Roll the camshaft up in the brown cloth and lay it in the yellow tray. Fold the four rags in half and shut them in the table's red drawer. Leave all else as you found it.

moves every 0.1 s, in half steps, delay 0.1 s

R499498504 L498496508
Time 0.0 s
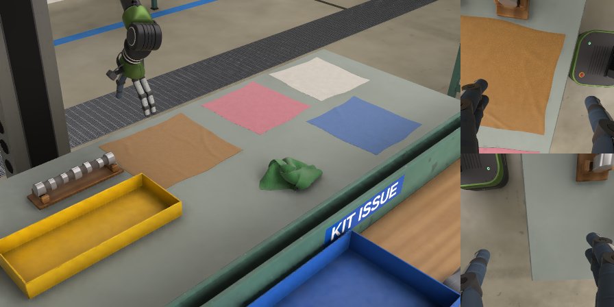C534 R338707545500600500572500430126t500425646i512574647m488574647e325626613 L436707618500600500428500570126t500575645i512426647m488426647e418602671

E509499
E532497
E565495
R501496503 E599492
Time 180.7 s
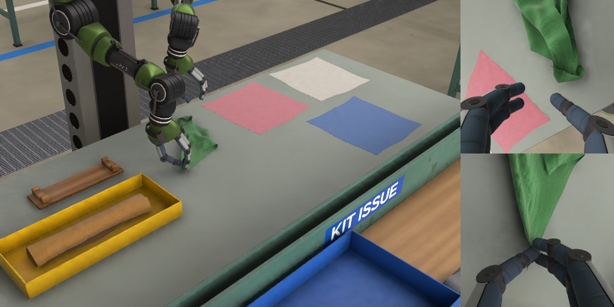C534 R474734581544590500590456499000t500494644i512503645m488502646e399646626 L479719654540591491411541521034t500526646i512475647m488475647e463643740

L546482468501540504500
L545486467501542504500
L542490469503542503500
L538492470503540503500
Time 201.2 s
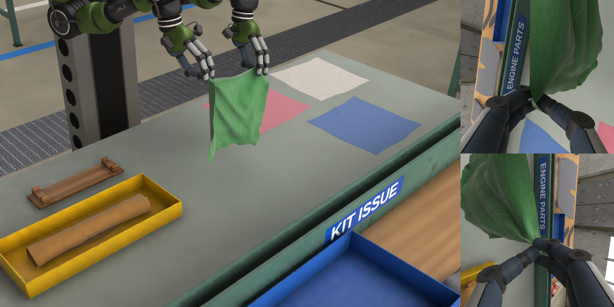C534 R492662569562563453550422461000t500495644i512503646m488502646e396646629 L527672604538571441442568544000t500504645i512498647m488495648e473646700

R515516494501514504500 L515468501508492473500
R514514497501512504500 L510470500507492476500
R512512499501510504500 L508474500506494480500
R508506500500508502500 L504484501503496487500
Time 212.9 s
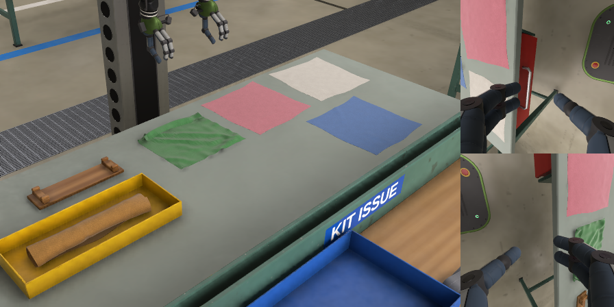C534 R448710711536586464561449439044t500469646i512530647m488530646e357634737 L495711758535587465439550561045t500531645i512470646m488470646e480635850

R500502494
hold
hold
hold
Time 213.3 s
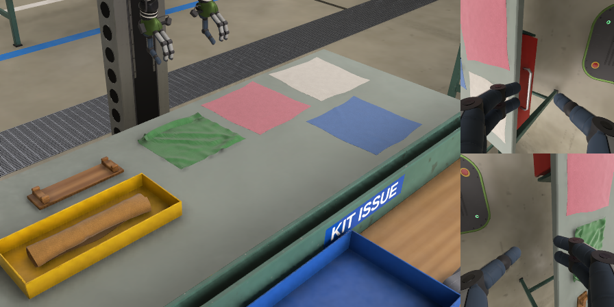C534 R448711709535587465561450439044t500469646i512530647m488530646e357634737 L495711757535587465438550561045t500531645i512470646m488470646e480635850

hold
hold
hold
hold
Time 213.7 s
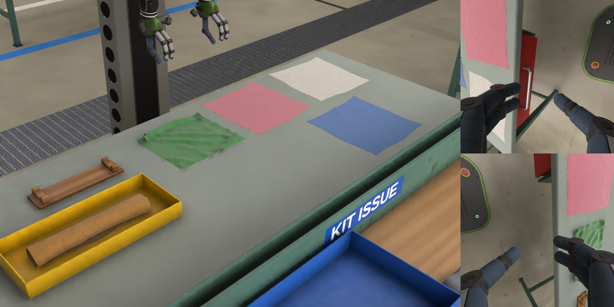C534 R448711710535586464561450439044t500469646i512530647m488530646e357634737 L495711758535587465438550561045t500531645i512470646m488470646e480635850

R500502498 L500502498
R500510500e500510500 L500510500e500510500
R500526500e500526500 L500526500e500526500
R500544502e500542500 L500544502e500542500
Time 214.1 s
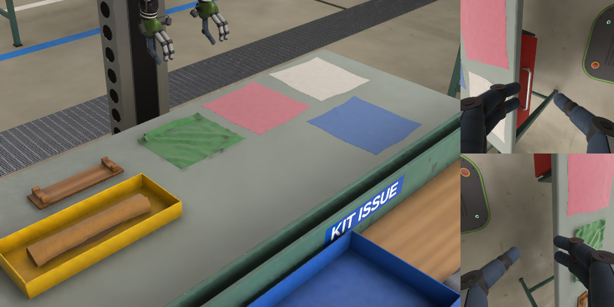C534 R448711710536586465561450439044t500469646i512530647m488530646e357634737 L495711757536587465438550561045t500531645i512470646m488470646e480635850

R500560500e502552500 L500560500e500552498
R500562500e502554500 L500562500e500554498
R500560500e502554500 L500560500e500554498
R500554500e500554500 L500554500e500554500
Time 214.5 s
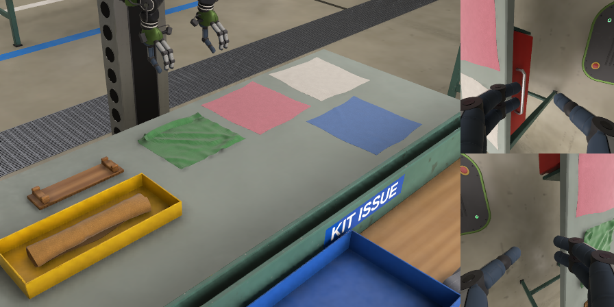C534 R448721710535586464561450439044t500469646i512530647m488530646e358642737 L495721757536587465438550561045t500531645i512470646m488470646e480643849

R500554500e500554500 L500554500e500554500
R500546500e498554500 L500546500e500554502
R500532500e496544501 L500532500e500544502
hold
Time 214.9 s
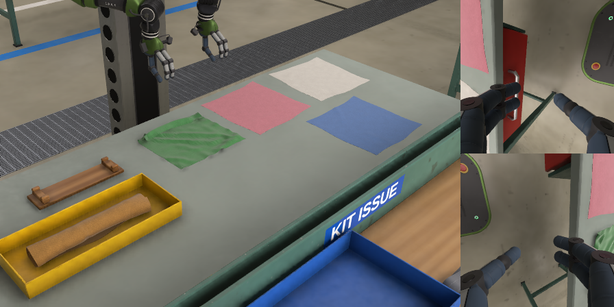C534 R448729710536586464561450439044t500469646i512530647m488530646e358651737 L495729757536587465438550561045t500531645i512470646m488470646e480652849

hold
hold
hold
B499501500
B492504500
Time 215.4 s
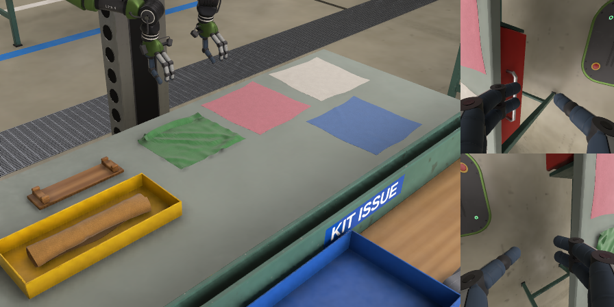C534 R448731710536586464561450439044t500469646i512530647m488530646e357654737 L495731757536587465438550561045t500531645i512470646m488470646e480655850

B480510500
B467516500
B456521500
B448525499
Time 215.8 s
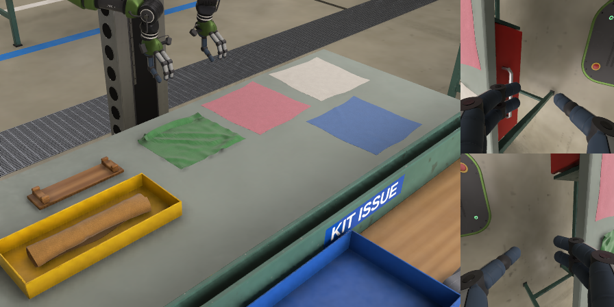C534 R447731714535587465561450438044t500469646i512530647m488530646e355654745 L494731761535587466438549562045t500531645i512470646m488470646e478655858

B445527499
B445527499
B449525500
B457522500
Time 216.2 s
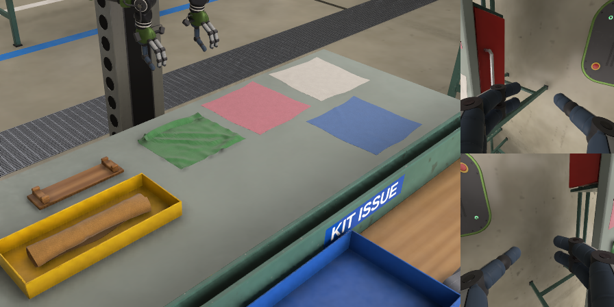C534 R439730739536586464561450439044t500469646i512530647m488530646e347654769 L486730786536587465439550561045t500531645i512470646m488470646e470655881

B467516500
B479510500
hold
hold
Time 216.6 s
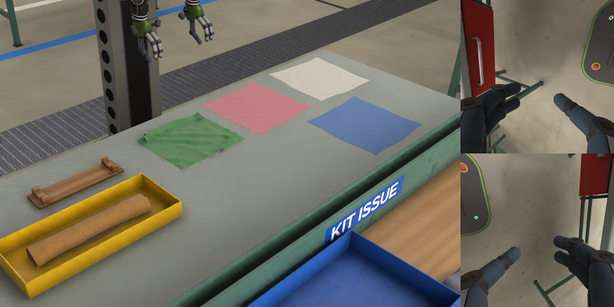C534 R433730758536586464561449439044t500469646i512530647m488530646e342654785 L480731806536587465439550561045t500531645i512470646m488470646e464655897

hold
hold
hold
hold
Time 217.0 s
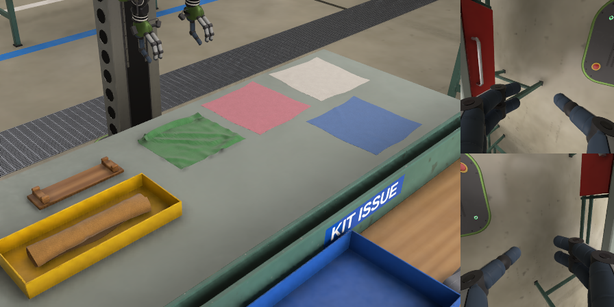C534 R433731757535587465561450438044t500469646i512530647m488530646e342654785 L480731804535587465439549561045t500531645i512470646m488470646e465655897

hold
hold
hold
L505502495500500498500t500499500
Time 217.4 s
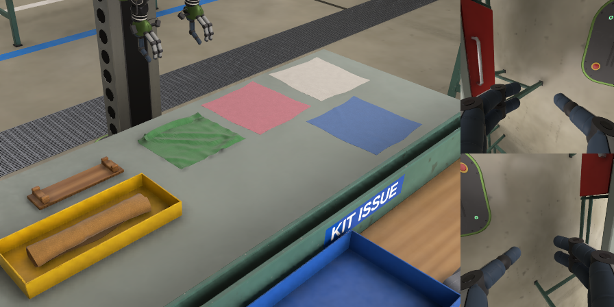C534 R433731758536586464561450439044t500469646i512530647m488530646e342654785 L480731805535587465439550561045t500531645i512470646m488470646e465655897

L526512479494500493500t500495500i500504500m500505500
L550524460486502487500
L567532448481502482500t500495500i500504500
L574536442478502479500t500499500i500500501m500500501
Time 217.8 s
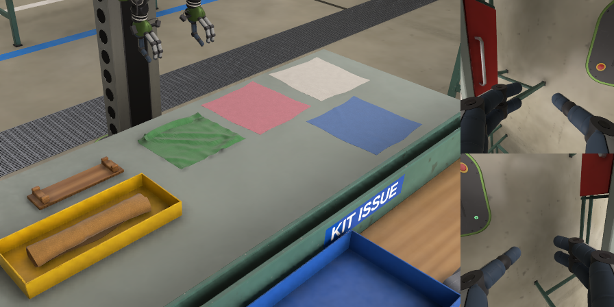C534 R433731758535586464561450439044t500469646i512530647m488530646e342654785 L483732802538585463440553560038t500528645i512472646m488473646e463656896

L574534442478502479500t500493498i500505499m500505499
L572534442478502479500t500499500i500503500m500502500
L570534443478502479500t500495499i500504499m500505499
L569534445478502479500t500502501i500500501m500500501
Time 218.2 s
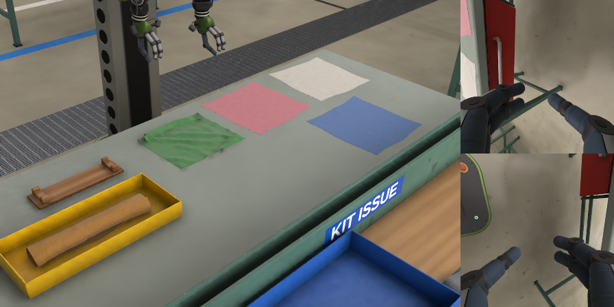C534 R433731758535586464561450439044t500469646i512530647m488530646e342654785 L495738792547574452448567553030t500523645i512476646m488476646e458659889

L567534446478502479500
L563532447478502479500t500503501
L561532447478500479500
L559530448478500479500
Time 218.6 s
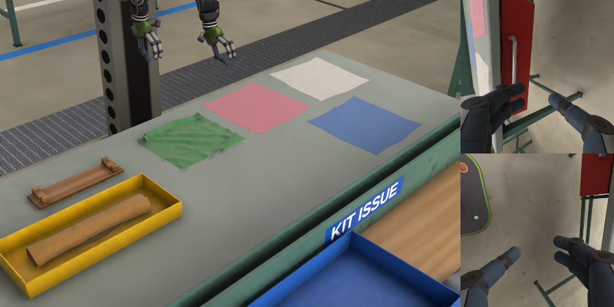C534 R433731758535586464561450439044t500469646i512530647m488530646e342654785 L506743784553564444456577546031t500524645i512476647m488476647e457661881

L557530450479500481500
L555530451480500480500
L554530451480500480500
L552530452480500480500
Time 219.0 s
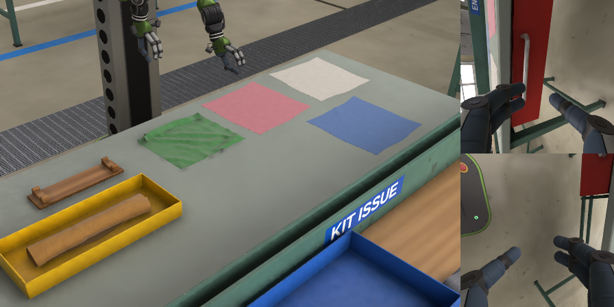C534 R433731757535586464561450439044t500469646i512530647m488530646e342654785 L517748774561548436467588534032t500525646i512476647m488476647e459664872

L550528454480500480500
L548528455480500480500
L547526457480500480500
L543524460481500482500
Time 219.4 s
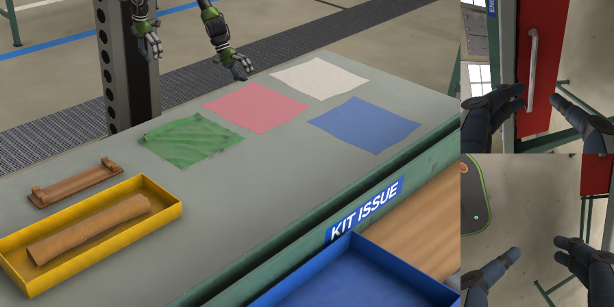C534 R433731757535586464561450439044t500469646i512530647m488530646e342654785 L525753766565533432478595524032t500525646i512476647m488476647e463666862

L528518472485500489500
hold
L503502497498500499500
L500500500
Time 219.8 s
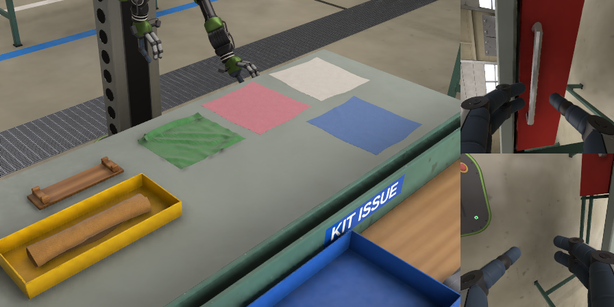C534 R433731757535587464561450439044t500469646i512530647m488530646e342654785 L531756760567521429485598515032t500525646i512476647m488476647e467667852

hold
hold
hold
L510500491
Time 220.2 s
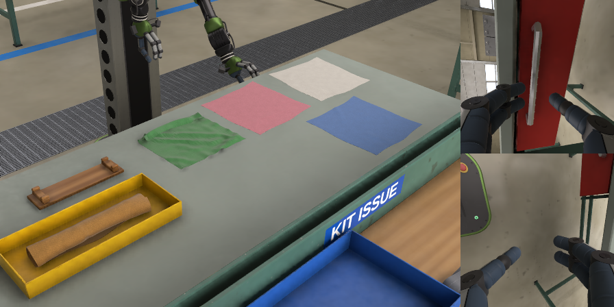C534 R433731757535586464561450439044t500469646i512530647m488530646e342654785 L531756760568521429486598515032t500525646i512476647m488476647e468667852

L520500480
L528502472
L531504469
L531502467500502500500
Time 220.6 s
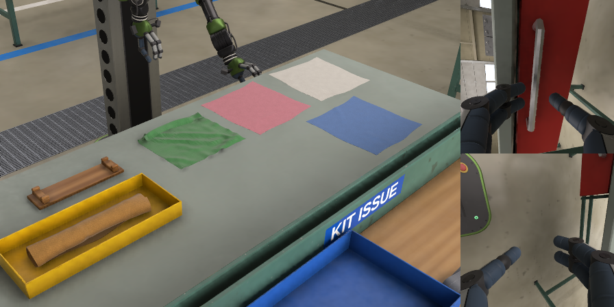C534 R433731757535586464561450439044t500469646i512530647m488530646e342654785 L534756757568521429486598515032t500525646i512476647m488476647e469667849

L529502470
L519502479
L510500489
hold
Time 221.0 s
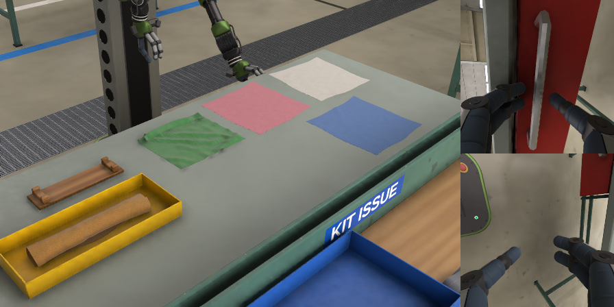C534 R433731757535587464561450439044t500469646i512530647m488530646e342654785 L539757752567521429486598515032t500525646i512476647m488476647e473666842

hold
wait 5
Lt500495500i500506500m500506500
hold
Lt500494500i500506500m500506500
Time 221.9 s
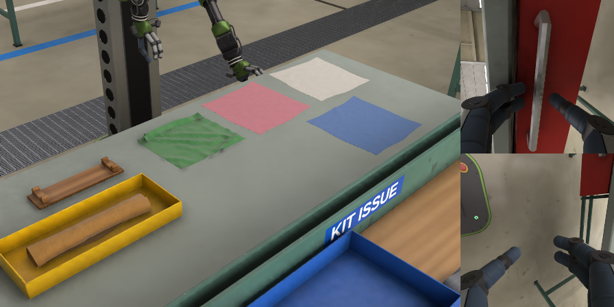C534 R433731757535587464561450439044t500469646i512530647m488530646e342654785 L539757752567521429486598515030t500524646i512477647m488477647e474666842

Lt500494500i500506500m500506500
Lt500495500i500506500m500506500
Lt500494500i500506500m500506500
Lt500494500i500506500m500507500
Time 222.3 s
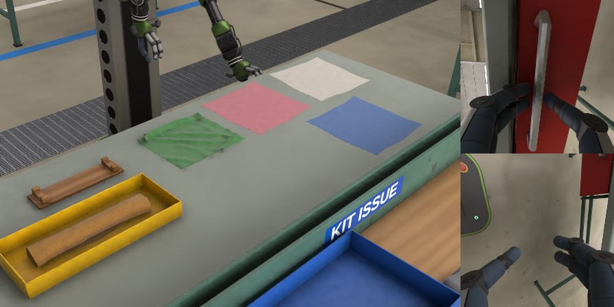C534 R433731757535587464561450439044t500469646i512530647m488530646e342654785 L539757752567521429486598515015t500516646i512484647m488485647e474666842

Lt500494500i500506500m500507500
Lt500494499i500506499m500507499
Lt500494500i500507499m500506499
Lt500496498i500503498m500504498
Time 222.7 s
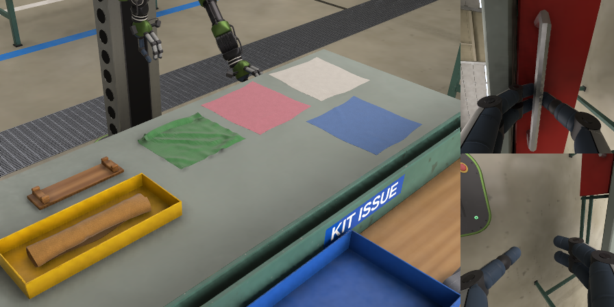C534 R433731757535587464561450439044t500469646i512530647m488530646e342654785 L539757752567521429486598515001t500510646i512491647m488493647e474666842

Lt500487493i500510495m500510495
Lt500476484i500517490m500518489
Lt500471480i500522488m500522487
Li500519489
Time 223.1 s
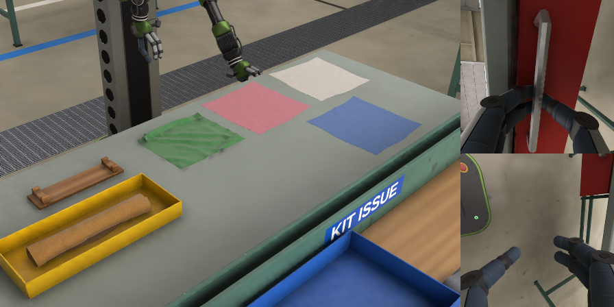C534 R433731757535587465561450439044t500469646i512530647m488530646e342654785 L539757752567521429486598515000t500506644i512496645m488497645e474666841

Lt500475483i500518490m500519489
Lm500518490
hold
Lm500519489
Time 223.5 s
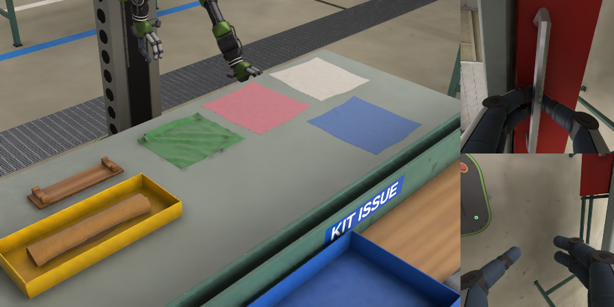C534 R433731757535587465561450439044t500469646i512530647m488530646e342654785 L540757751567521429486598515000t500504643i512499644m488499644e474666841

L492496508
L489496513
L484496519
L479496524502500501500
L473496530
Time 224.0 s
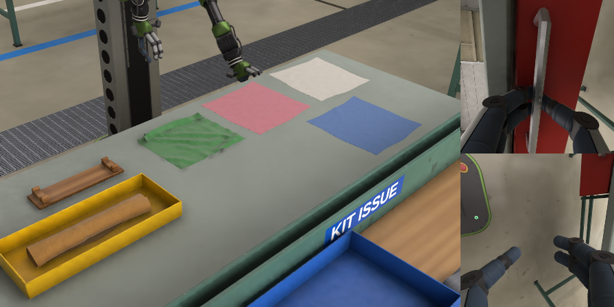C534 R433731757535587465561450438044t500469646i512530647m488530646e342654785 L539757752567521429486598515000t500504643i512499644m488499644e474666842

L469496533503500503500
L466496536503500503500
L464496538503500503500i500517490
L460496543503500503500
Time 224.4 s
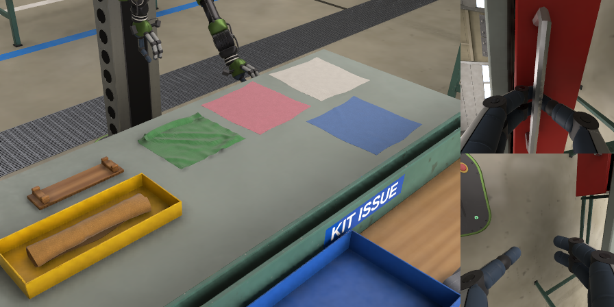C534 R433731757535587465561450439044t500469646i512530647m488530646e342654785 L534757757567524429484597517000t500504642i512499644m488500644e470667847

L457496548503500505500
L453496551505500505500
L452496554505500505500
L450496554505500505500
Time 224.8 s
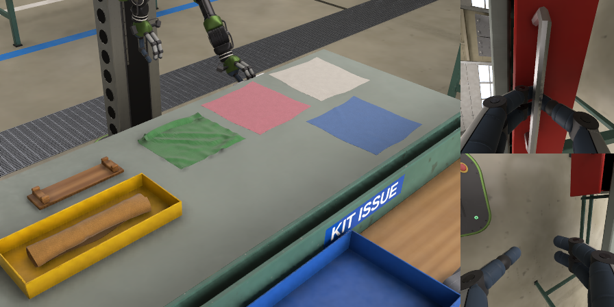C534 R433731757535587465561450439044t500469646i512530647m488530646e342654785 L528757764566527430482596520000t500504642i512499644m488500644e466667855

L450496554505500505500
L450496554505500505500
L450496554505500505500
L448496557505500505500
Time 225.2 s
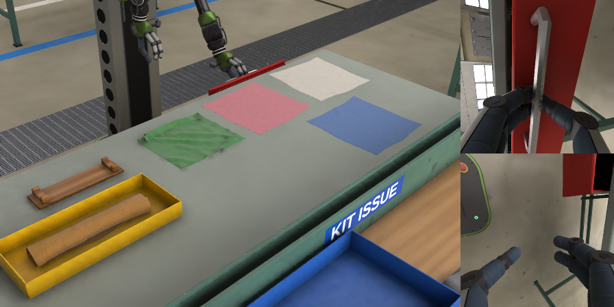C534 R433731757535587465561450439044t500469646i512530647m488530646e342654785 L521757771565531431479595523000t500504642i512499644m488500644e462666864

L448496557505500505500
L448496557505500505500
L450496556505500505500
L452494554505500505500
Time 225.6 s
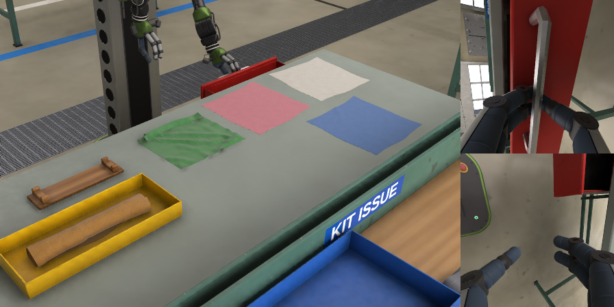C534 R433731757535587465561450439044t500469646i512530647m488530646e342654785 L514758779564535432477594525000t500504642i512500643m488500644e460664873

L453494551505500505500
L455496551503500505500
L459496548503500505500
L462496545503500505500
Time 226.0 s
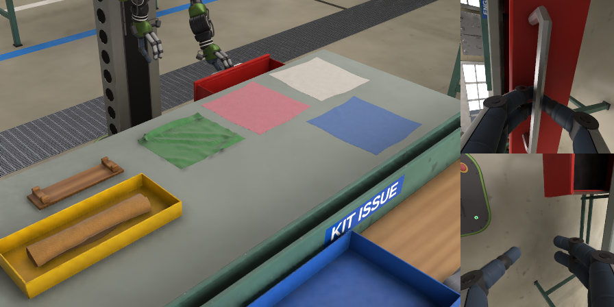C534 R433731757535587465561450439044t500469646i512530647m488530646e342654785 L507758786564538433474592528000t500504642i512500643m488500644e461662881

L465496540
L470496537505500503500
L473496532
L481494523
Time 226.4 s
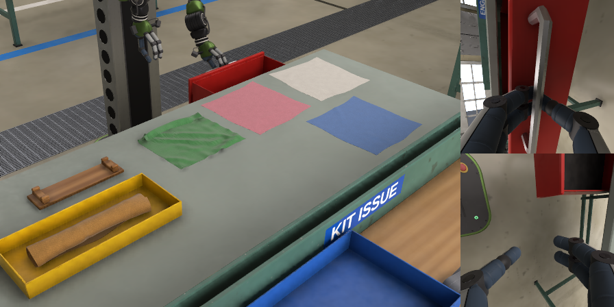C534 R433731757535587464561450439044t500469646i512530647m488530646e342654785 L501758792563541434472591530000t500504642i512500643m488500644e464660887

hold
hold
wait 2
L496496507
L492496510
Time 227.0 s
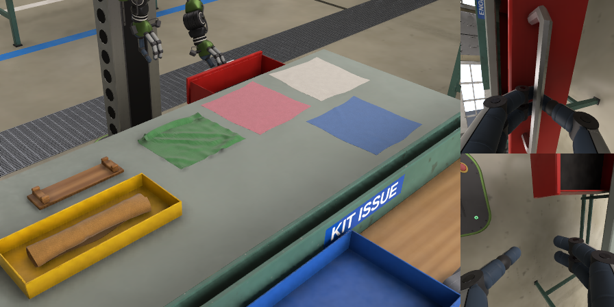C534 R433731757535587464561450439044t500469646i512530647m488530646e342654785 L499758794562542434471591530000t500504642i512500643m488501644e466659888

L489496515500500502500
L488496518
L488496518502500501500
L488496518502500501500
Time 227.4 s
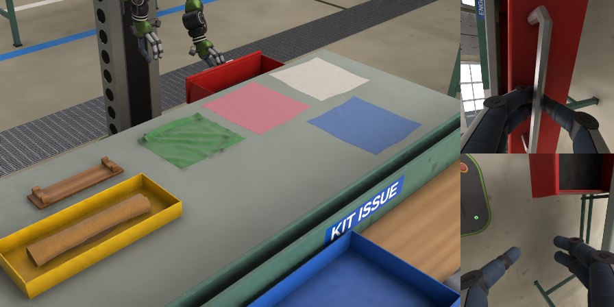C534 R433731757535587464561450439044t500469646i512530647m488530646e342654785 L498758795562542434471591530000t500504642i512500643m488500644e468659889

L486496518
L486496518
L488496518502500501500
L488496518
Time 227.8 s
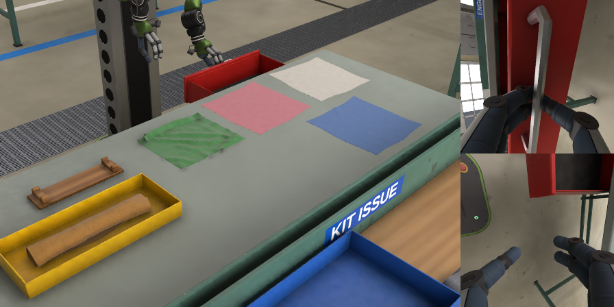C534 R433731757535587464561450439044t500469646i512530647m488530646e342654785 L496758797562543434470590531000t500504642i512500643m488500644e470658891

L488496518
L486496518502500501500
L488496518
L488496518
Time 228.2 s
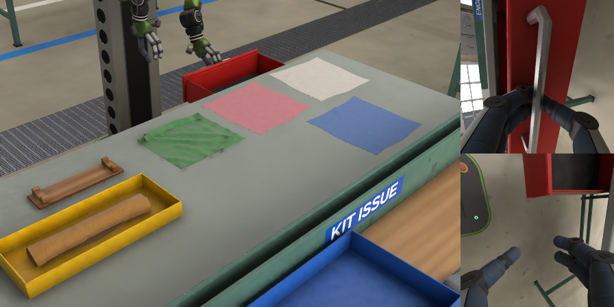C534 R433731757535587464561450439044t500469646i512530647m488530646e342654785 L494758799562544435470590532000t500504642i512500643m488501644e473658891

L488496518500500502500
L488496518
L488496518502500501500
L488496518502500501500
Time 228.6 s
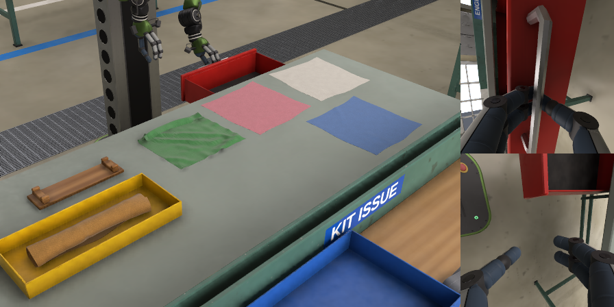C534 R433731757535587464561450439044t500469646i512530647m488530646e342654785 L493758801561545435469589533000t500504642i512500643m488501644e477657892

L488496518
L488496518
L488496518502500501500
L487496516
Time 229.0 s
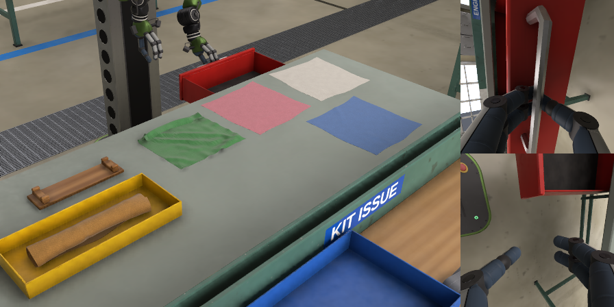C534 R433731757535587464561450439044t500469646i512530647m488530646e342654785 L491758803561546435469589533000t500504642i512500643m488501644e481657892

L487496516
L490496517500500502500
L490496517
L487496516502500501500
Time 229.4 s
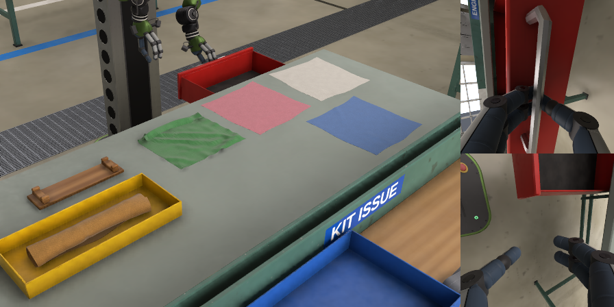C534 R433731757535587464561450439044t500469646i512530647m488530646e342654785 L489758804561547436468588534000t500504642i512500643m488501644e485656891

L488496518502500501500
L488496518
L490496517
L489496515502500501500
